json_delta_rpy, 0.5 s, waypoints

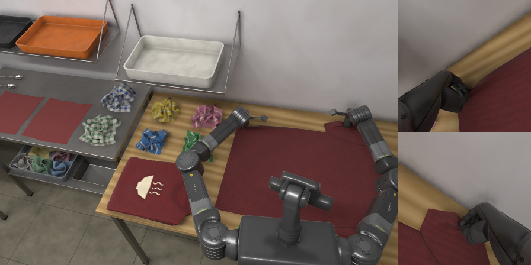R 762 -309 15, 0 0 -100, 98 -18 0, 0, tips 16 49 119, 21 58 125, 4 54 122, -12 55 122, -28 57 109. L 729 161 15, 0 0 -100, -100 -1 0, 0, tips 16 -45 120, 20 -60 125, 4 -58 124, -12 -56 122, -28 -58 109. Base. Camera -319 108 1293, 61 16 -78, 14 -99 -10

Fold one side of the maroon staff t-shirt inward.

{"right": {"position": {"x": -2.0, "y": -0.3, "z": 0.0}, "rotation": {"roll": 0.0, "pitch": 0.0, "yaw": 0.1}, "thumb": {"thumb_x": 3.9, "thumb_y": 19.9, "thumb_z": -10.8}, "index": {"index_x": -1.1, "index_y": -19.5, "index_z": -7.7}, "middle": {"middle_x": 1.1, "middle_y": -5.9, "middle_z": -2.2}, "ring": {"ring_x": 0.0, "ring_y": -2.9, "ring_z": 0.0}, "little": {"little_x": 0.5, "little_y": -2.3, "little_z": 0.0}}, "left": {"position": {"x": -4.0, "y": -0.6, "z": -2.0}, "rotation": {"roll": -0.1, "pitch": 0.1, "yaw": -0.5}, "thumb": {"thumb_x": 2.8, "thumb_y": -22.9, "thumb_z": -11.9}, "index": {"index_x": -0.4, "index_y": 21.6, "index_z": -8.2}, "middle": {"middle_x": 0.7, "middle_y": 8.3, "middle_z": -2.6}, "ring": {"ring_x": 0.0, "ring_y": 2.3, "ring_z": 0.0}, "little": {"little_x": 0.0, "little_y": 2.3, "little_z": 0.0}}, "base": {"forward": 0.0, "left": 0.5, "turn_left": 0.0}}
